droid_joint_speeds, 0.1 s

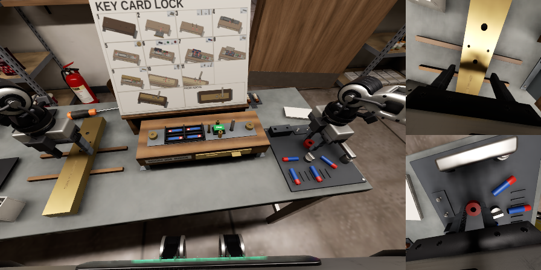R joints 62 70 -79 99 -102 76 -66, 411 -373 24, 0 0 -100, -99 -10 0, 32. L joints 83 79 -100 110 -97 75 38, 369 380 57, 0 0 -100, 10 -99 0, 80. Torso joints 391. Base. Head -1 53. Camera 114 -2 468, 60 -1 -80, -2 -100 0

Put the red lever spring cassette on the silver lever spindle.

[0.37, -0.05, 0.00, 0.30, 0.13, 0.38, 0.31, 1.00, 0.00, 0.00, 0.00, 0.00, 0.00, 0.00, 0.00, 0.27, 0.001, 0.000, 0.000, 0.00, 0.00, 0.00]
